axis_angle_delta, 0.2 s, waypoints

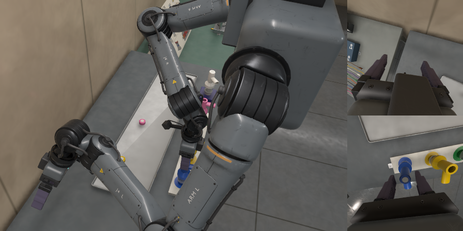R 156 1 149, 0 0 -100, 0 -100 0, 53. L 502 298 221, 33 35 -88, 16 -94 -31, 94. Base. Camera 100 701 1010, 12 -72 -68, -96 -25 9

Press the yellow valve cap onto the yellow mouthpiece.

right position: 10.4 -1.0 -3.3; rotation: 0.53 -0.53 -0.66 0.2
left position: 0.0 -0.1 0.0
base: 0.0 0.0 0.0
